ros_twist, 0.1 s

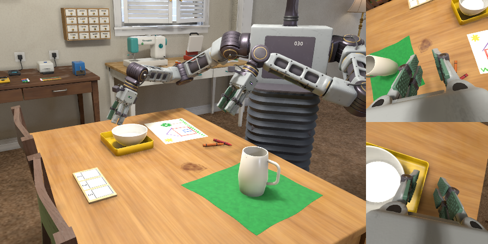R 369 -729 89, 34 -35 -87, -70 -71 1, 47. L 445 -224 209, 44 -44 -79, -71 -71 0, 36. Camera 1625 -110 571, -91 -22 -34, -24 97 1

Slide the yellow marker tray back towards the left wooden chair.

right_twist: {linear: {x: -0.100, y: 0.006, z: 0.186}, angular: {x: -0.11, y: -0.16, z: 0.00}}
right_gripper: {position: 0.080}
left_twist: {linear: {x: 0.000, y: 0.000, z: 0.000}, angular: {x: 0.00, y: 0.00, z: 0.00}}
left_gripper: {position: 0.036}
